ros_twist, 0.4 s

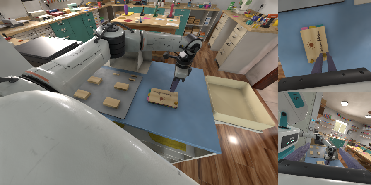R 425 -227 450, 2 100 -7, 99 0 16, 128. L 563 85 61, -1 0 -100, 96 29 -1, 17. Base. Head 34 50. Camera 134 43 476, 54 36 -76, 55 -83 0

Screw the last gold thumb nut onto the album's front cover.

right_twist: {linear: {x: 0.000, y: 0.000, z: 0.000}, angular: {x: 0.00, y: 0.00, z: 0.00}}
right_gripper: {position: 0.128}
left_twist: {linear: {x: 0.031, y: -0.111, z: -0.014}, angular: {x: 0.01, y: 0.01, z: 0.20}}
left_gripper: {position: 0.009}
cmd_vel: {linear: {x: 0.000, y: 0.000}, angular: {z: 0.000}}
head: {pan: 0.00, tilt: 0.00}
